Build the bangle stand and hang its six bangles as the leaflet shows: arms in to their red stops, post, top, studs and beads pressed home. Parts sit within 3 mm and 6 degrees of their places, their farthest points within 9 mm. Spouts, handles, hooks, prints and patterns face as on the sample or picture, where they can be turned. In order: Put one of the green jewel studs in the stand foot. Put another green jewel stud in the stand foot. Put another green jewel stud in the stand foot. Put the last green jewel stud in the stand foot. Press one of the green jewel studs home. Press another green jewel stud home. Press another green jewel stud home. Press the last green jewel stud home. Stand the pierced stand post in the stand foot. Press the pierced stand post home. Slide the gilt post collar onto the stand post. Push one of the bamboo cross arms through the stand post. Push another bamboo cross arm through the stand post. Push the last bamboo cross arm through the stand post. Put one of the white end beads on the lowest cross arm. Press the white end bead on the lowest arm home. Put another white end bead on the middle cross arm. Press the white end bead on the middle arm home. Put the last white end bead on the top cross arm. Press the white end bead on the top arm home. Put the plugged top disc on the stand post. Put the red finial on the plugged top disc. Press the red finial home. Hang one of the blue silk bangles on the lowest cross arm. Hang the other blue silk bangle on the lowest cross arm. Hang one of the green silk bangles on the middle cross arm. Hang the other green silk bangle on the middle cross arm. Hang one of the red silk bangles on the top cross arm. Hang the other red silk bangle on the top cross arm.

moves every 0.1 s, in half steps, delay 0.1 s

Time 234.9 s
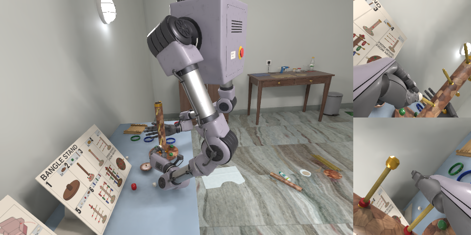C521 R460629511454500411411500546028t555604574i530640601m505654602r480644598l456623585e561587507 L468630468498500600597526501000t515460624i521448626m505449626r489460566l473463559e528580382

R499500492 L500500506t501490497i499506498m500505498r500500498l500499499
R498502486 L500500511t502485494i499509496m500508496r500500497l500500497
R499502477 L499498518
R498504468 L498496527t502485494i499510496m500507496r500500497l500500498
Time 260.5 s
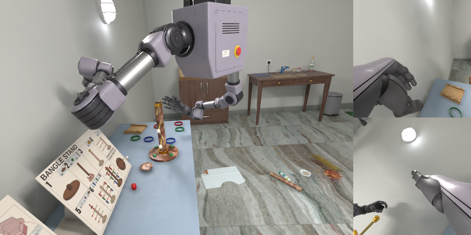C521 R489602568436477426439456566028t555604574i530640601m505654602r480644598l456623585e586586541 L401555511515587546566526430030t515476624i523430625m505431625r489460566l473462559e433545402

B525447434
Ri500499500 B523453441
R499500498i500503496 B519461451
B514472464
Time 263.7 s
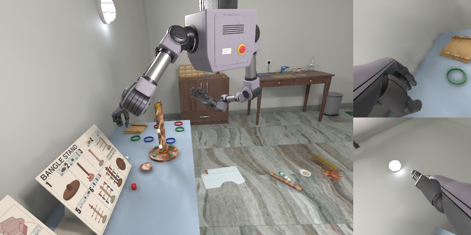C521 R527602605420477444457456579028t556604574i530639602m505654602r480644598l456623585e610586555 L409619518500600500586500449030t515476624i523430625m505431625r489460566l473462559e458553428

L515566422
L515566427
L516566430
L516562435
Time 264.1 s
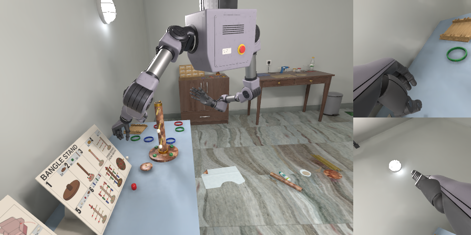C521 R527602605420477444457456579028t556604574i530640601m505654602r480644598l456623585e610586555 L412633502500600500586500449030t515476624i523430625m505431625r489460566l473462559e464549421

L512546451
L507528471
L503512488
hold
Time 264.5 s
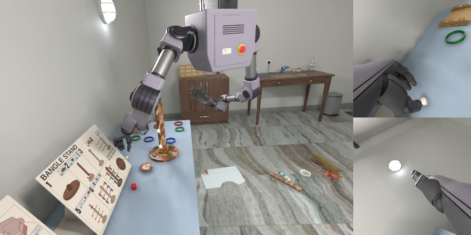C521 R527602605420477444457456579028t556604574i530640601m505654602r480644598l456623585e610586555 L415642493500600500586500449030t515476624i523430625m505431625r489460566l473462559e469550420

hold
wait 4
L498500501
hold
hold
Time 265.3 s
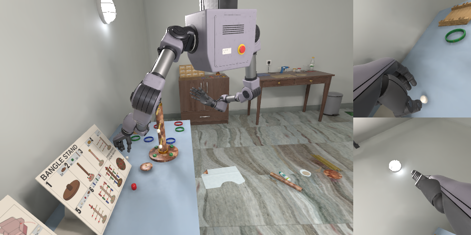C521 R527602605420477444457456579028t556604574i530640601m505654602r480644598l456623585e610586555 L414642493500600500586500449030t515476624i523430625m505431625r489460566l473462559e469550420

hold
L501506502
L501514502
Ri500499500 L502526499500502500500
Ri500503496 L502536499
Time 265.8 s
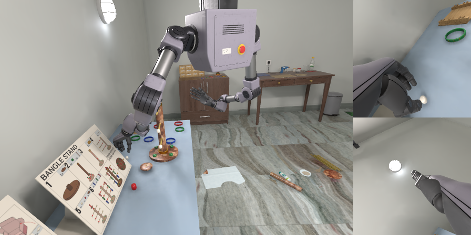C521 R527602605420477444457456579028t556604574i530640601m505654602r480644598l456623585e610586555 L415644493500600500586500449030t515476624i523430625m505431625r489460566l473462559e472553421

L502538499
L503534501
L500526500
L500522500t500497500i500501500m500502500
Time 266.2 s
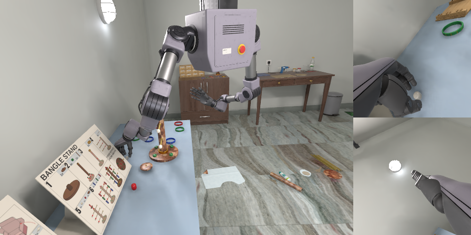C521 R527602605420477444457456579028t556604574i530640601m505654602r480644598l456623585e610586554 L415651493500600500586500448030t515476624i523430625m505431625r489460566l473462559e477560425

Ri500499500 L500514500t500494500i500504500m500505500
Ri500503496 L500508500
Lt500495500i500504500m500505500
Lt500496500i500504500m500505500
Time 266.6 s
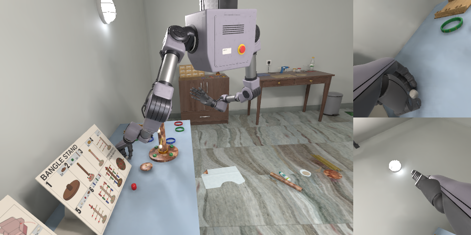C521 R527602605420477444457456579028t556604574i530639602m505654602r480644598l456623585e610586555 L415654493500600500586500448021t515471624i522434625m505435625r489460566l473462559e478562426

Lt500496500i500504500m500505500
Lt500496500i500505500m500505500
Ri500499500 Lt500501500i500505500m500501500
R496498506498500496500i500503496 L500494500t500501500i500505500
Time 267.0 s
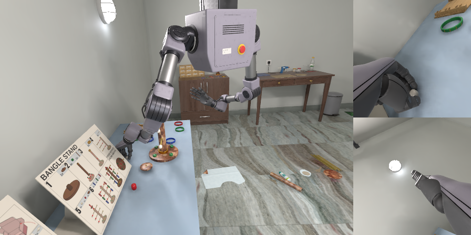C521 R527602605420477444457456579028t556604574i530640601m505654602r480644598l456623585e610586555 L415654493500600500586500448014t515468625i522439625m505440626r489460566l473462559e478562426

R494494516493500490500 L502486504i500505500
R486488530490500481500 L501474517503502497500i500505500
R482484540485500474500 L502462536506504493500t501493498i500501499m500503499
R476482547483500470500 L502452560509506490500t501488497i500503498m500505498r500499498l500500498
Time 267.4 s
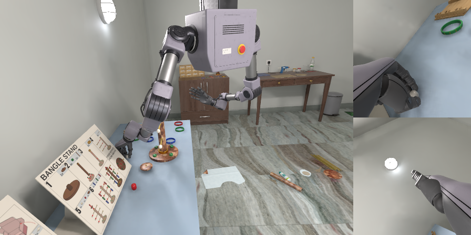C521 R525601610418482445453465581028t556604574i530640601m505654602r480644598l456623585e612585555 L415650495502600501585499448014t515470625i521443626m505440626r489460566l473462559e475559425

R475480550482500468500i500499500 L503448579512506488500r500500497
R476480551482502468500i500503496 L505444589515508485500t501488497i500505498m500505498l500500497
R476480551482502467500 L508442590515508483500t501487496i499506498m500507497r500500497
R475480550482500468500 L505440585515508483500i499507498r500500497l500500498
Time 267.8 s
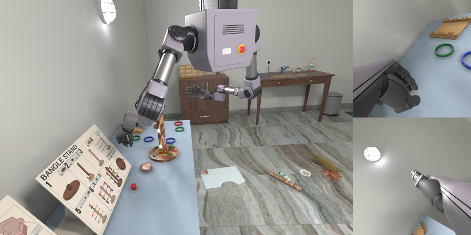C521 R520597620416494447447488584028t556604574i530639602m505654602r480644598l456623585e612585558 L417639513511599511582497443011t515467624i521442625m505441625r489460563l473462557e468559428

R474478552482500468500 L505438585517508484500t501487496l500500498
R474478552482502467500i500499500 L505436585517508484500r500500497l500500498
R474480552482502467500i500503496 L506436582516510482500l500500498
R474480552482502467500 L508434579518510481500
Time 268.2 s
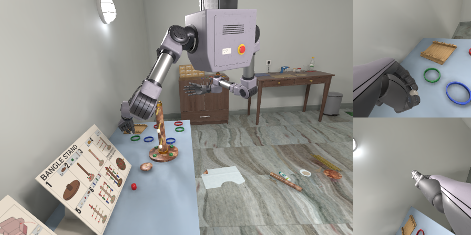C521 R514593631416507447448513584028t556604574i530639602m505654602r480644598l456623585e604584564 L418625531524595521578494438010t515466624i521442625m505441625r489460559l473462554e459559434

R474482552482500467500 L505430578518510481500t501486495r500499498l500499498
R475482550482500468500 L506428576519510479500t501487496l500499498
R477484544484500472500i500499500 L506426571519510479500t501485495i499508497m500508496r500499498
R483488531489500479500i500502497 L507424567519510479500t501483495i499509497m500509496r500499499l500499499
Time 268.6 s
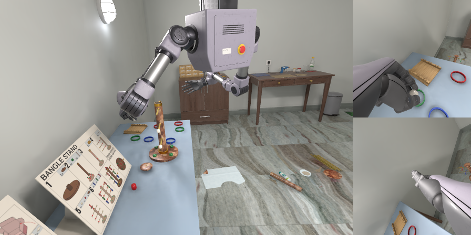C521 R509589642419519445453536581028t556604574i530641600m505654602r480644598l456623585e592581574 L420610548539587531572492431010t515466624i521442625m505441625r488459557l473461552e449557441

R489492520494500485500i500503496 L508422564521510478500t501485495i499508497m500508496r500499499l500499499
R495496509497500493500 L508418560523512477500t501487496i500506498m500507497r500498499
L508416555525512476500t501485495i499507497m500508497l500499499
L507412547524512475500t501483494i499508497m500509496
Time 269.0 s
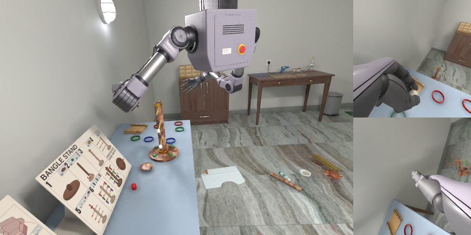C521 R507588646421524444457544579028t556604574i530640601m505654602r480644598l456623585e588579578 L423592562555573540565492424010t515466624i521443625m505441625r488457556l472460551e439552447

L508412540524512475500t502481493i499509496m500510495
L507410532524512475500
L509410522526514474500
L508414514524514475500
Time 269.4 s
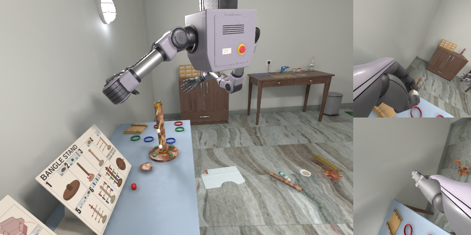C521 R507588646421524444457544579028t556604574i530640601m505654602r480644598l456623585e588579578 L425572570571554545556495417009t515466624i521443625m505441625r488457556l472460551e430542450

L508420508522512475500
L505440502516508482500
L504460498510506487500
L504482498506502493500t501485495i499508498m500508497
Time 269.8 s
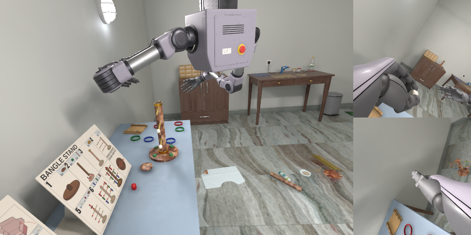C521 R507588646421524444457544579028t556604574i530640601m505654602r480644598l456623585e588579578 L427557572581537546549500413009t515466624i521443625m505441625r488457556l472460551e425532450

Lt501488496i500506498m500507497
hold
hold
hold
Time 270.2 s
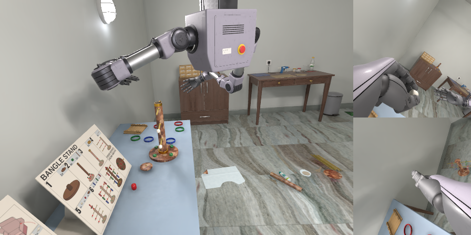C521 R507588646421524444457544579028t556604574i530640601m505654602r480644598l456623585e588579578 L427555572582534546549501413010t515466624i521443625m505441625r488457556l472460551e425532450

hold
L500502500
hold
Ri500499500
Ri500503496
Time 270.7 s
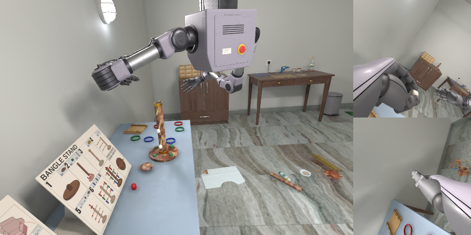C521 R507588646421524444457544579028t556604574i530640601m505654602r480644598l456623585e588579578 L427555572582534546549501413010t515466624i521443625m505441625r488457556l472460551e425532450

hold
B499501501
B495503505
B488508512
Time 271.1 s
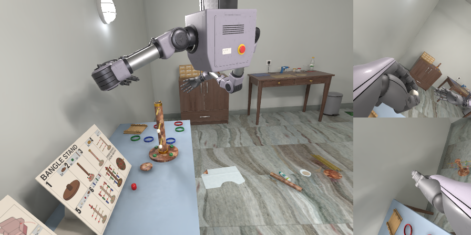C521 R507588646421524444457544579028t556604574i530640601m505654602r480644598l456623585e588579577 L427555571582534547549501413010t515466624i521443625m505441625r488457556l472460551e425532449

R498502496i500499500 B478514521
Ri500503496 B469519529
B461523537
B455527543
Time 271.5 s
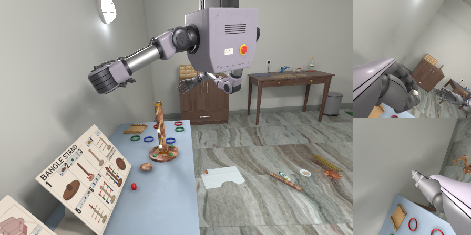C521 R496588630425524438451544576028t556604574i530639602m505654602r480644598l456623585e581579565 L422555550578534552555501417010t515466624i521443625m505441625r488457556l472460551e430532424

B449530548
Ri500499500 B445532552
Ri500503496 B442533555
B440534557
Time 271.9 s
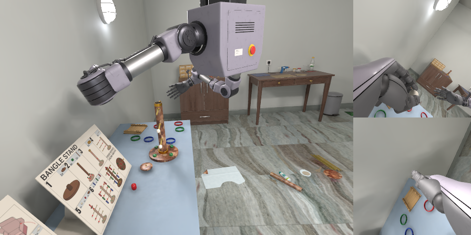C521 R478588595435524428441544568027t556604574i530639602m505654602r480644598l456623585e571579542 L417555505570534563567501426010t515466624i521443625m505441625r488457556l472460551e444532379

B442533556
B443533555
Ri500499500 B447531550
Ri500503496 L501500502 B451529547
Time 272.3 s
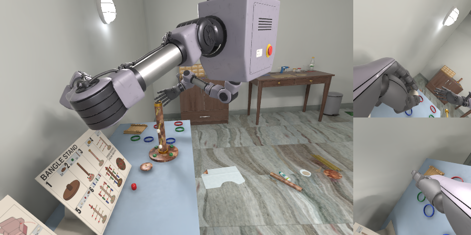C521 R465588552448524418430544557028t556604574i530640601m505654602r480644598l456623585e565579517 L419555453558534574578501438010t515466624i521443625m505441625r488457556l472460551e466532335

B458525541
B466520533
B474516525
B483511516
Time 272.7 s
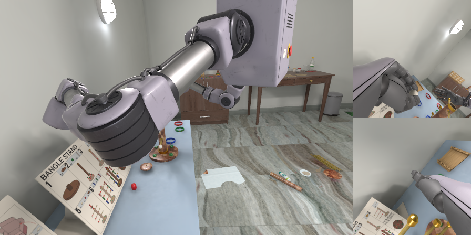C521 R460588522458524413424544549028t556604574i530641601m505654602r480644598l456623585e564579500 L426555418549534580585501447010t515466624i521443625m505441625r488457556l472460551e483532309

Ri500499500 L500500504500502500500 B491505508
Ri500503496
hold
hold
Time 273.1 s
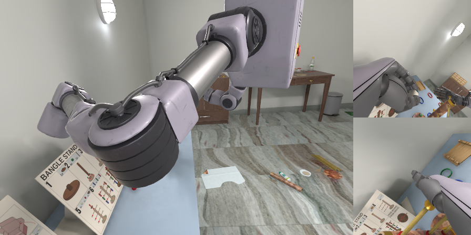C521 R460588516459524412423544547028t556604574i530639602m505654602r480644598l456623585e564579498 L428556412548534581586500449010t515466624i521443625m505441625r488457556l472460551e486532306

hold
Ri500499500
Ri500503497
hold
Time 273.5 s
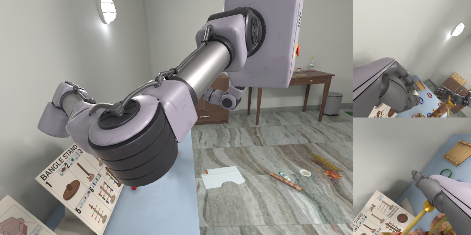C521 R460588516459524412423544547028t556604574i530639602m505654602r480644598l456623585e564579498 L428556412548534581586500448010t515466624i521443625m505441625r488457556l472460551e486532306

hold
Ri500500499 L508506509503498503500
Ri500500499 L518514523506496508500
L538526543513492516500
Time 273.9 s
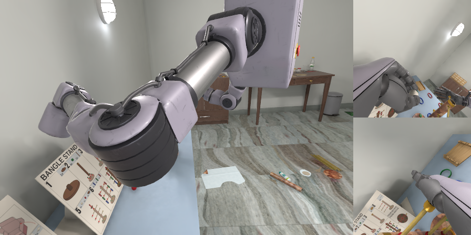C521 R459588516459524412423544547028t556604574i530641600m505654602r480644598l456623585e564579498 L429556413547534582586503449010t515466624i521443625m505441625r488457556l472460551e488535306

Ri500503496 L551536559518488523500
L560542570522484526500t502486496m500508496
L563542573522484526500t502487496
L562542574522484527500
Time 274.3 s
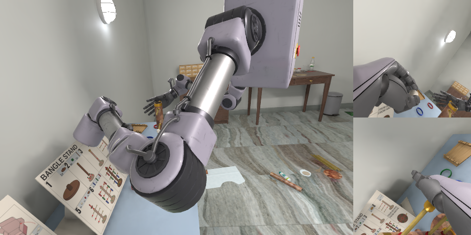C521 R460588516459524412423544547028t556604574i530640601m505654602r480644598l456623585e564579498 L439564427534529589588524459010t515467624i521443625m505441625r488457556l472460551e505562317

L561544572522484527500m500507497
L562544574522484527500t501486496
L562546574520484526500t501484495i499507498m500508497
L560546575520484526500t502482494i499508497m500509496
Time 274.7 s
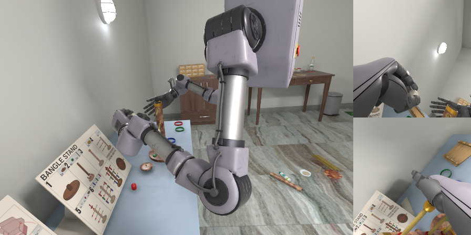C521 R460588516459524412423544547028t556604574i530640601m505654602r480644598l456623585e564579498 L452573443518519597585547475010t515467624i521443625m505441625r488457556l472460551e531583343

L562546574522486527500t502481493i499509497m500510495
L558544571522486527500
L552538562519486525500
L539528546514490518500
